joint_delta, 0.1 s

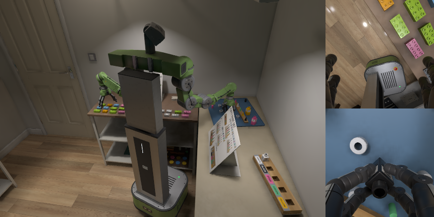R joints 25 11 47 41 141 118 47, 549 -416 58, 5 -2 -100, 37 93 0, 11, tips 19 -13 147, 18 14 148, -18 14 147, -18 -14 147. L joints 91 -38 93 60 65 -153 137, 78 544 165, 0 0 -100, 96 -30 0, 126, tips 18 74 147, 18 -74 147, -18 -74 147, -18 74 147. Torso joints 714. Base. Camera -980 -699 1061, 71 45 -54, 50 -86 -5

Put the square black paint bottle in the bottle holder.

R500500502499499503498489t500512494i500483492m500483492r500514493 B500500500
